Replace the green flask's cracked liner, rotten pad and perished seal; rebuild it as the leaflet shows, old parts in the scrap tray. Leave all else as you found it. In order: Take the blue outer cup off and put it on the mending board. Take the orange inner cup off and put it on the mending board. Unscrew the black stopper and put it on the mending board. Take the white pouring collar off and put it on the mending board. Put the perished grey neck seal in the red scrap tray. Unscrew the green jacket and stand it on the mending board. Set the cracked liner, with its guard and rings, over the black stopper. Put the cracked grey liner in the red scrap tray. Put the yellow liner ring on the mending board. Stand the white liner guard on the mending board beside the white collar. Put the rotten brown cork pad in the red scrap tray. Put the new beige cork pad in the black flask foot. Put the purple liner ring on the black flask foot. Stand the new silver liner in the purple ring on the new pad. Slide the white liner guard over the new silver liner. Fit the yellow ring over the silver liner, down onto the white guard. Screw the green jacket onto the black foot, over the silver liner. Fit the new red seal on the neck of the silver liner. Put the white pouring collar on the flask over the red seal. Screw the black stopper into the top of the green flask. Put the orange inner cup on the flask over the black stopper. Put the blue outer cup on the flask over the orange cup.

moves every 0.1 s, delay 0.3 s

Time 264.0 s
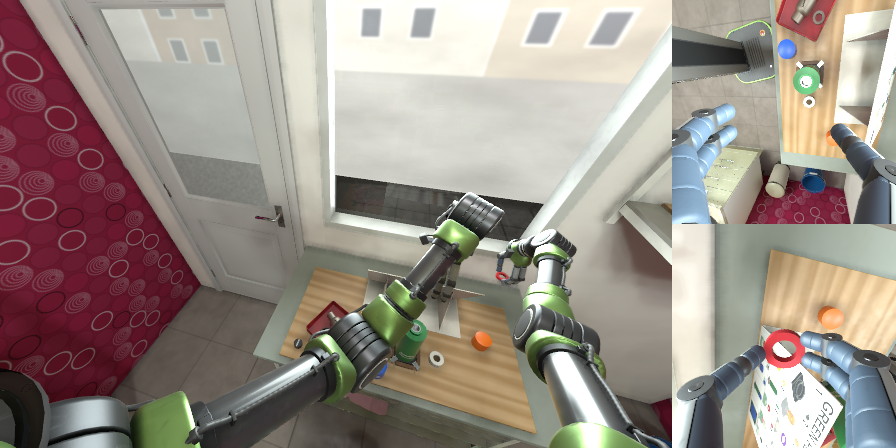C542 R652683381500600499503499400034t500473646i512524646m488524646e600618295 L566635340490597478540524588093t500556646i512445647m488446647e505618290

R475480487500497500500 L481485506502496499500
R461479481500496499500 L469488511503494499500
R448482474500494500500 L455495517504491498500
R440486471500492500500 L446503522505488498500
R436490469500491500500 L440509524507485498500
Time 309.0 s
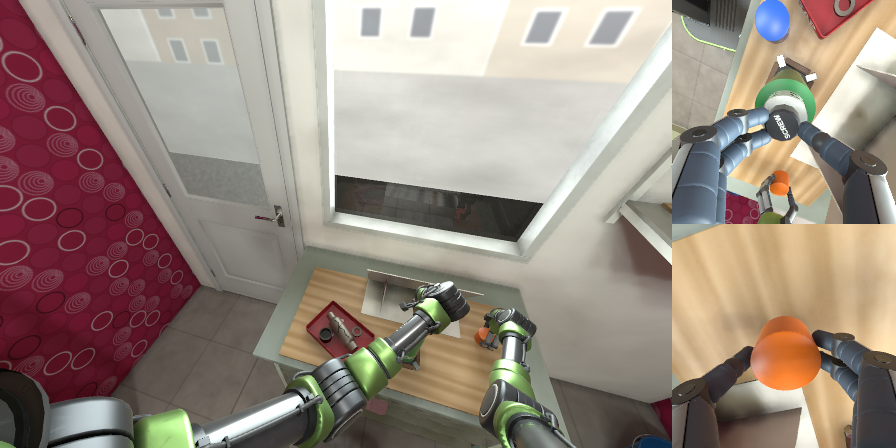C542 R642736348500600500456500410052t500465645i512534646m488535647e582648270 L564692340499600494498506600025t500521644i512478646m488481646e494638276

L499498499500545499500
L498498500500533499500t500481493i500517494m500513495
L498498500500519499500t500482493
Li500516495m500512496
hold
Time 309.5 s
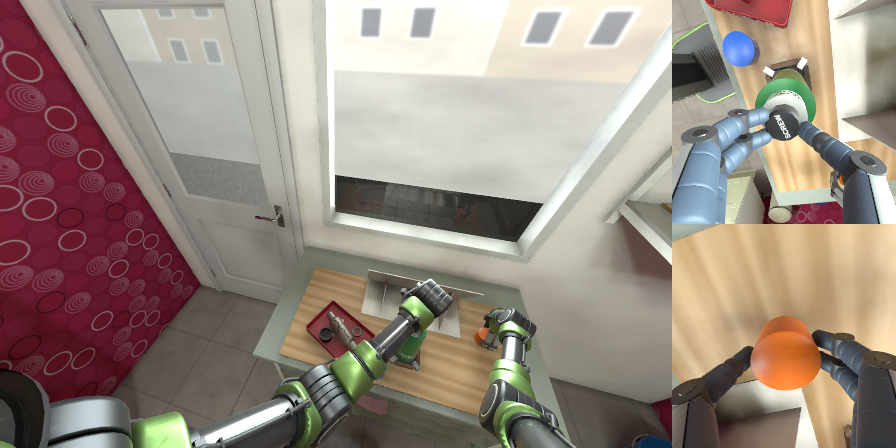C542 R642736349500600500456500410052t500465645i512534646m488535647e583648270 L565692340496600496561506579025t500522645i512478646m488482646e487643275

hold
hold
L498499499500500500500
hold
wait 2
L498499500t500489497i500510497m500507498
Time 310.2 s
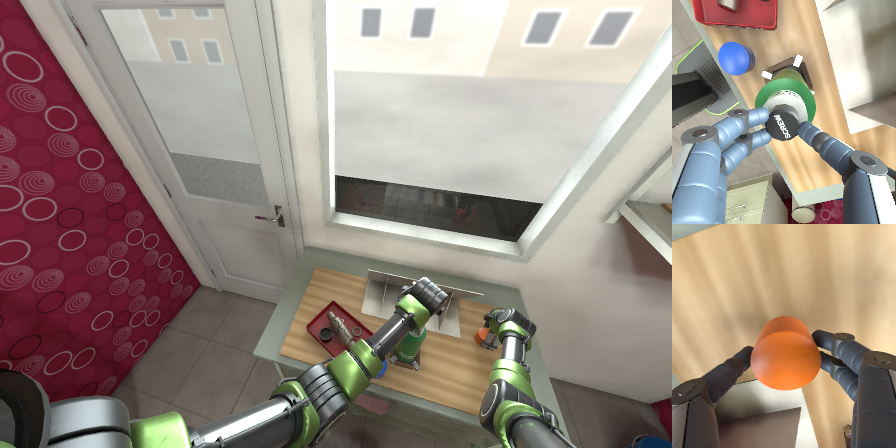C542 R642736349500600500456500410052t500465645i512534646m488535647e583648270 L565692340496600496570505571025t500522645i512478646m488481646e486644276

L498498501t500498500i500502500m500501500
Lt500501500i500499500m500499500
L498499501499497500500t500502500i500497500m500498500
L498499501500488500500t500503500i500496500m500497500
L498499501500477500500t500506500i500494500m500492500
L498499500500461500500t500507500i500496500m500491500
L499498499500449499500t500505500m500491500
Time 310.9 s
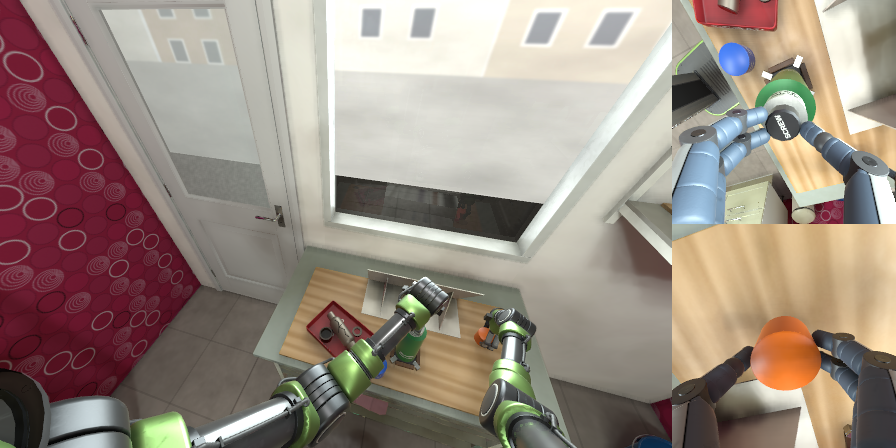C542 R642736349500600500456500410052t500465645i512534646m488535647e583648270 L565692340496600496569505572030t500524645i512476647m488479646e486644276

L499498498500441500500t500502500i500499500m500496500
L499498499500438500500m500499500
L499498499501437500500m500501500
L498499500501437500500
L498499499501437500500
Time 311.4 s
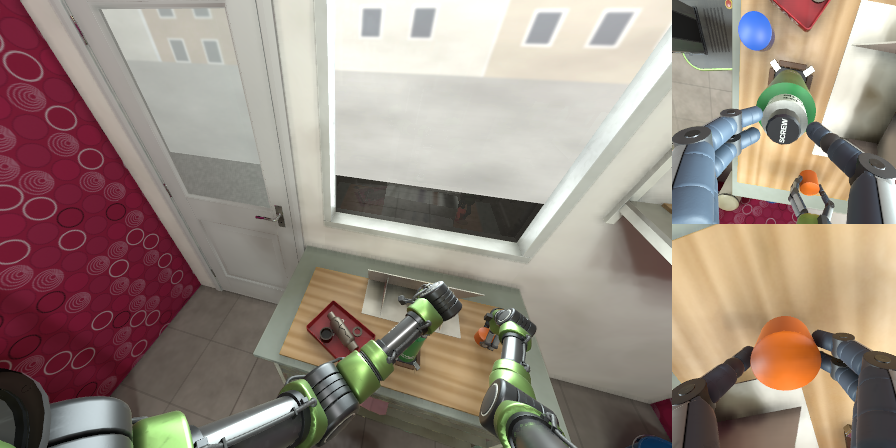C542 R642736349500600500456500410052t500465645i512534646m488535647e583648270 L565692340499600494512506599043t500531645i512471647m488469646e491641276

L498498499501437500500
L498498498500437501500
L497498499500439501500
L497498498500448501500
L497498498500460500500
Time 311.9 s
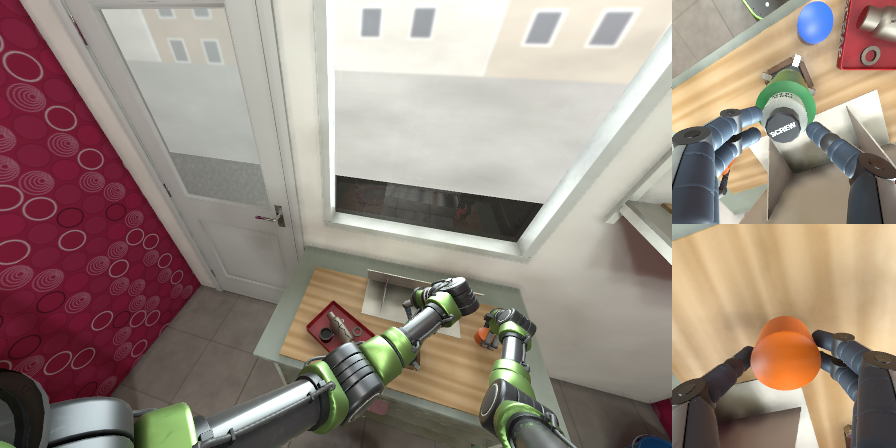C542 R642736349500600500456500410052t500465645i512534646m488535647e583648270 L565692340505600496427506568043t500531645i512471647m488470646e501629281

L496498498500475500500e517452518
Le511467511
L496497497
Rt500512499i500488498
L496498497500500500500
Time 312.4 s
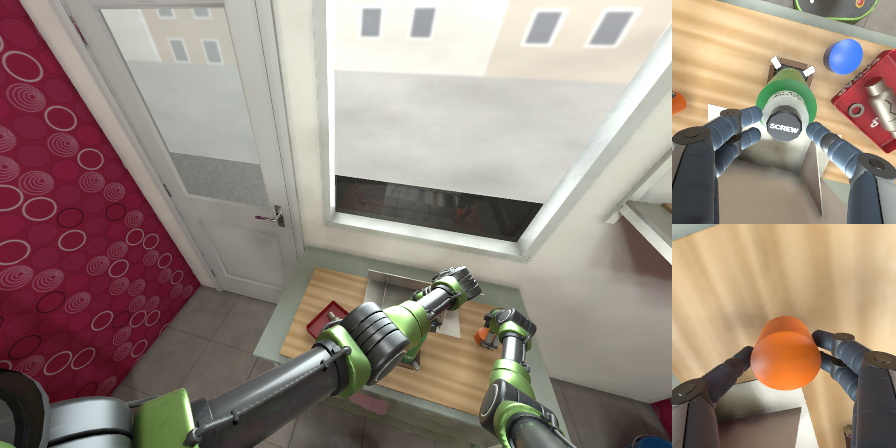C542 R642736348500600500456500410052t500465645i512534646m488535647e583648270 L565692340505600499401505512043t500531645i512471647m488470646e511608290

hold
Lt500493500i500505500m500507500
Lt500490500m500511500
L497498497t500494500i500505500m500506500
Rt500514497 Lt500495500i500505500m500505500
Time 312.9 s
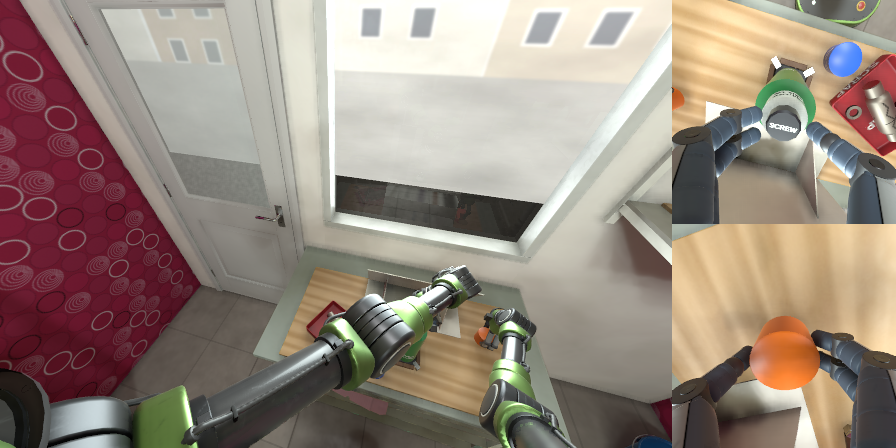C542 R642736349500600500456500410052t500465646i512534646m488534647e583648270 L564692340505600499401505510043t500531645i512471647m488470646e513604291

Lt500501500i500505500m500503500
Lt500496499i500503499m500503499e499504499
L497498498500506500500t500486495i500509497m500510497
L497499498500517500500t500477490i500515494m500515494
L497498498500529500500t500477490i500516494m500515494
L497498498500539500500t500479492m500516495
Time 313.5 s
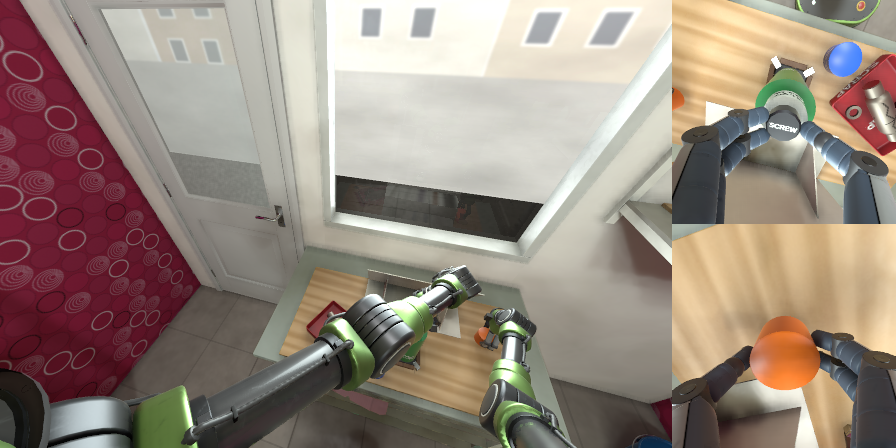C542 R642736348500600500456500410052t500465646i512534646m488534647e583648270 L565692340505600499401505510029t500525646i512477647m488479647e513604291

L497498498501544499500i500517494m500516494
L498498499501546499500t500479492m500517494
L498498499501547500500
L499498499501547500500
L499498499501548500500
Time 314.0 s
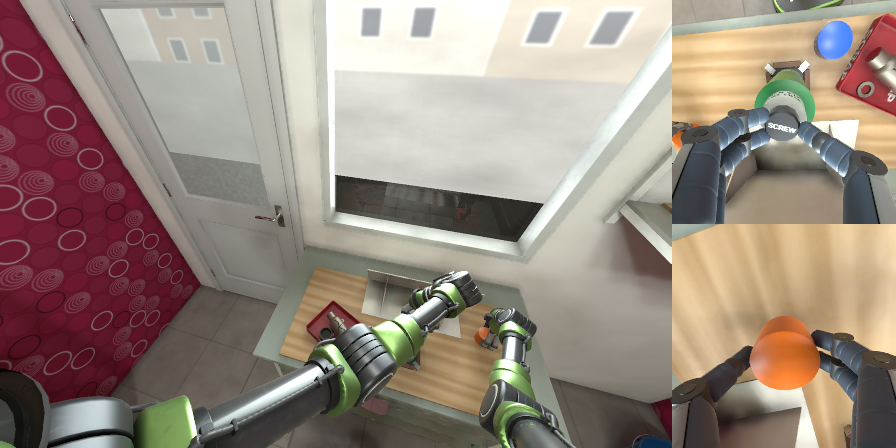C542 R642736348500600500456500410052t500465646i512534646m488534647e583649270 L564692340505600497413506549025t500521644i512478646m488480646e506621284

L499498499500548500500
L499498499500548500500
L499498499500547500500t500480492m500516494
L499498499501547499500
L499498499501547499500
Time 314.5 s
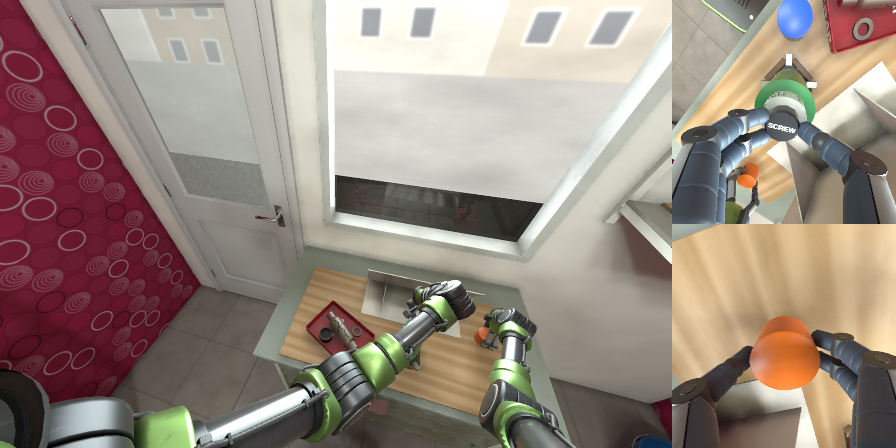C542 R642736348500600500456500410052t500465646i512534646m488534647e583648270 L564692340502600495465506594025t500521644i512478646m488480646e497635278

L499498499500547499500
L499498499500547500500
L499498499500542499500
L499498499500530499500
L499497499500517499500
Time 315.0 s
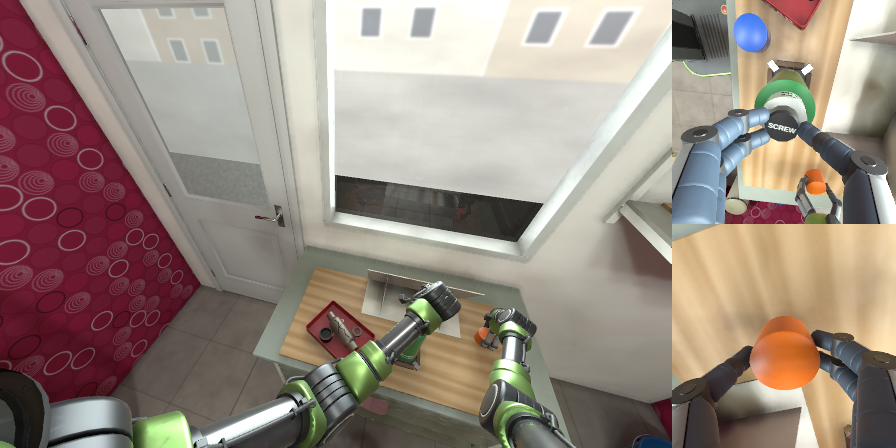C542 R642736348500600500456500410052t500465646i512534646m488534647e583649270 L565692340498600495534506594025t500521644i512478646m488480646e489642275

hold
hold
hold
hold
Lt500489496i500509497m500509497
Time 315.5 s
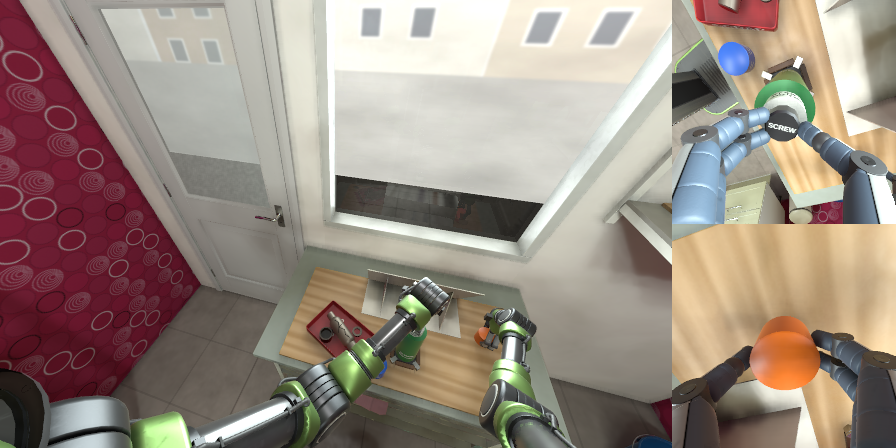C542 R642736348500600500456500410052t500465646i512534646m488534647e583648270 L565692340496600497569505573025t500521644i512478646m488480646e486643276

Lt500499500i500501500m500501500
Lt500501500i500499500m500499500
L499498499500499500500t500502500i500497500m500497500
L498499499500490500500t500503500i500496500m500497500
L498500499500478500500t500506500i500495500m500493500
L498500498500461500500t500506500m500493500
L498499498500448500500i500497500m500495500
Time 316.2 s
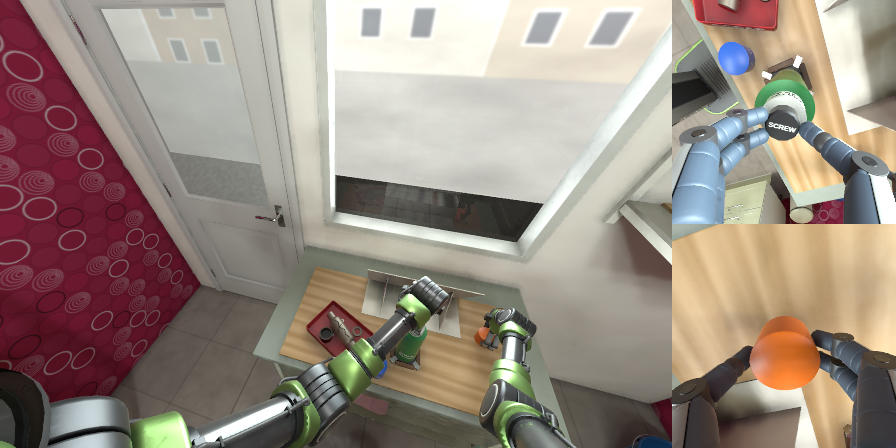C542 R642736349500600500456500410052t500465646i512534646m488534647e583648270 L565691340496600496569505573029t500524645i512476646m488478646e487643276

L498499498500439500500
L498499499501436500500t500501501
L499498500501435500500
L498498500501435500500
L498498499501435500500
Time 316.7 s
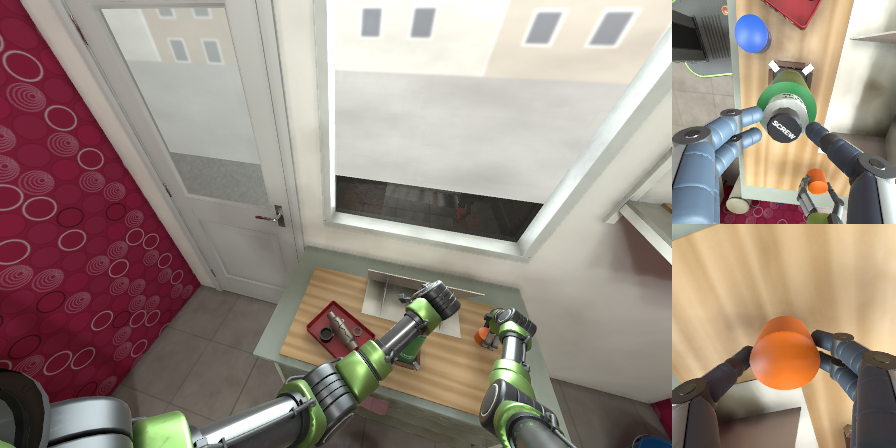C542 R642736349500600500456500410052t500465646i512534646m488534647e583648270 L565692340499600494519506598042t500530645i512471647m488471646e491641276

L497499499501437501500
L497498499500446501500
L497498499500458501500
L497498498500474500500
hold
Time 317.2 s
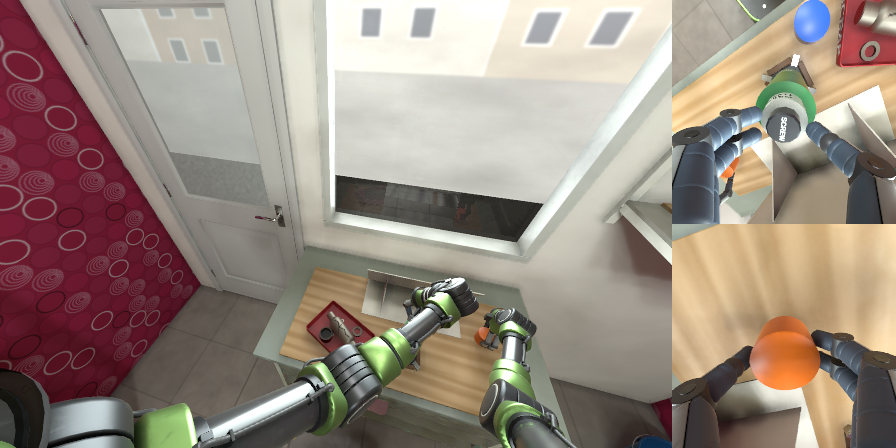C542 R642736349500600500456500410052t500465646i512534646m488534647e583648270 L565692340504600496431506572043t500531646i512471647m488471646e502628281

hold
hold
hold
Lt500494500i500505500m500508500
L499499499m500510500
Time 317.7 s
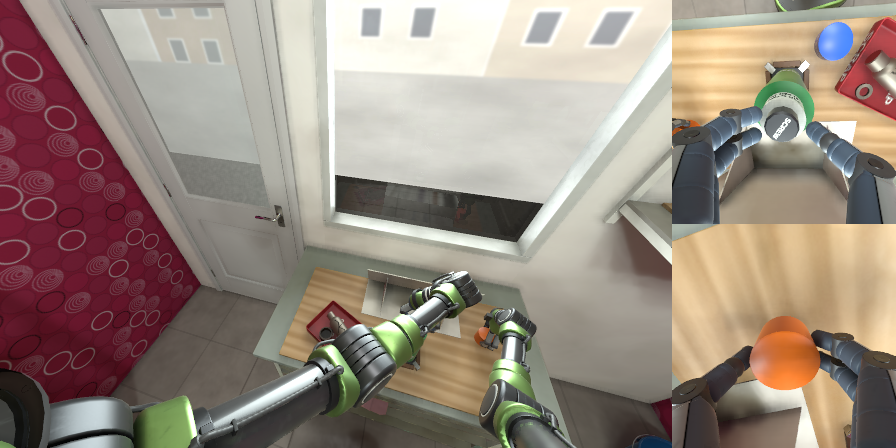C542 R642736349500600500456500410052t500465646i512534646m488534647e583648270 L564692340505600498409505540043t500531646i512471647m488471646e507620285

Lt500494500i500505500m500505500
Lt500494500i500505500
Li500505500m500499500
L498498498500503500500t500499500i500501500m500501500
L498498499500512500500t500491497i500506498m500509498
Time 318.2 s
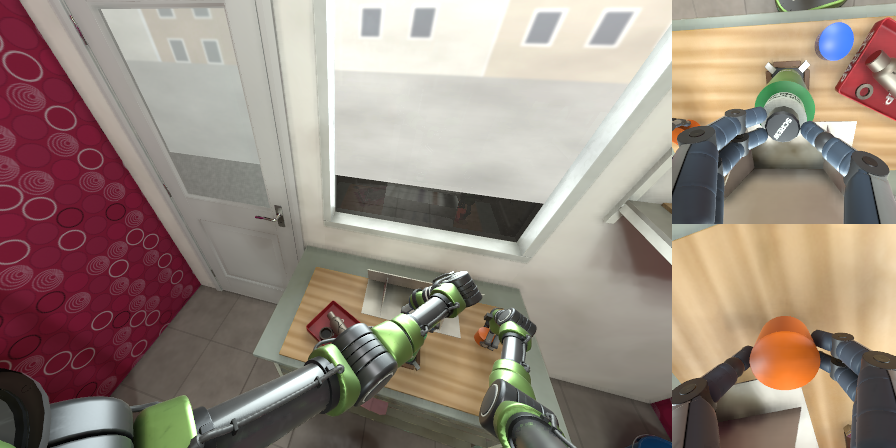C542 R642736349500600500456500410052t500465646i512534646m488534647e583648270 L564692340505600498409505540031t500525646i512475646m488477647e507619286

L499499499500524500500t500482492i500513495m500515495
L499499499500535500500t500481492i500514495m500515495
L499499499500543500500t500483493i500513496
L498498499501546500500t500484494
L499498499501547500500i500513496m500515495
